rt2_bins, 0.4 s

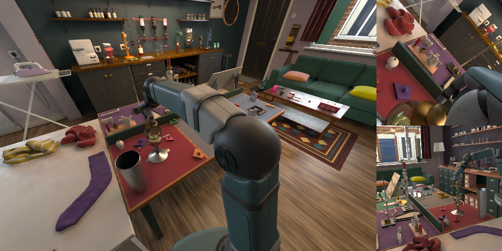R 569 276 1069, 3 -5 -100, 85 53 0, 33, tips 15 14 124, 15 80 125, 6 43 74. Camera 26 161 1455, 78 -11 -62, -14 -99 0

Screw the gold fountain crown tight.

0 127 128 125 127 128 130 171 128 131 128 128 125 128 128 128 128
